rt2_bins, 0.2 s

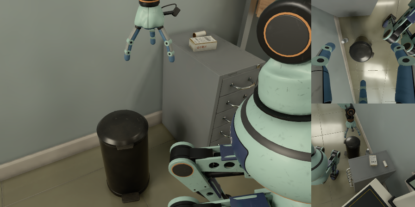R 282 -284 651, -1 -2 -100, 3 100 -2, 142, tips 0 -81 147, 70 40 147, -70 40 147. Camera 226 451 1005, 4 -79 -61, -100 -5 0

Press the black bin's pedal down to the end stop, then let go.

0 131 150 100 119 133 113 35 128 135 128 123 125 128 133 125 128
